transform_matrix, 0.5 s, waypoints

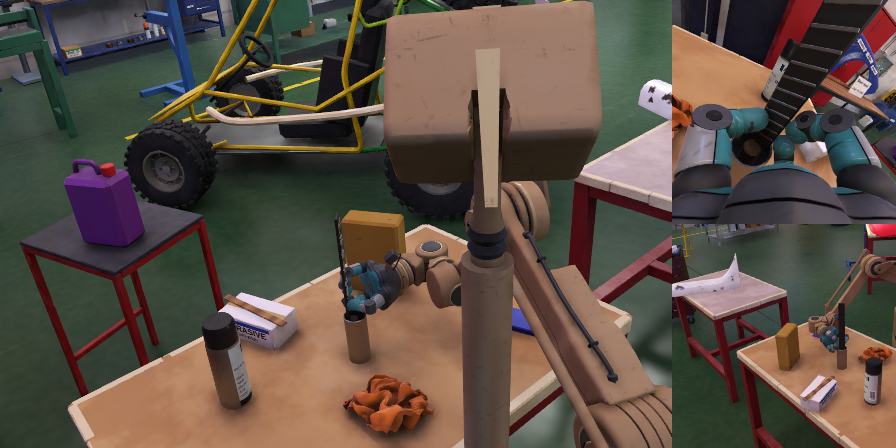R 488 434 144, -57 82 -4, 82 57 -2, 17, tips 0 -29 112, 12 7 102, -12 7 101. Camera -568 233 891, 87 17 -47, 13 -99 -11
matrix: 0.000 0.819 -0.573 0.488 0.044 0.573 0.818 0.434 0.999 -0.025 -0.036 0.144; gripper: 0.017; thumb: 0.000 -0.029 0.112; index: 0.012 0.007 0.102; middle: -0.012 0.007 0.101

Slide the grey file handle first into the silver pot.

matrix: -0.003 0.820 -0.573 0.488 0.050 0.572 0.819 0.435 0.999 -0.027 -0.043 0.144; gripper: 0.027; thumb: 0.000 -0.049 0.117; index: 0.010 0.005 0.101; middle: -0.011 0.006 0.102
